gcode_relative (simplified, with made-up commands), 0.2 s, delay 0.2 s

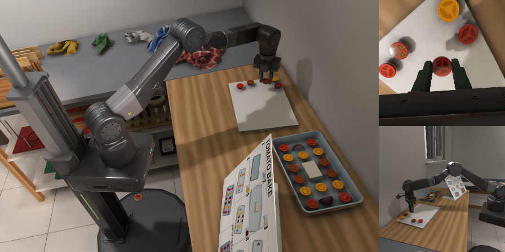R 663 427 74, 0 0 -100, 93 -37 0, 31. Base. Camera 540 -705 938, -17 69 -71, 99 11 -13

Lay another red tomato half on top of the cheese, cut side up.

G91 G1 X13.1 Y-45.4 Z7.4 A0.0 B0.0 C0.0 S29.2
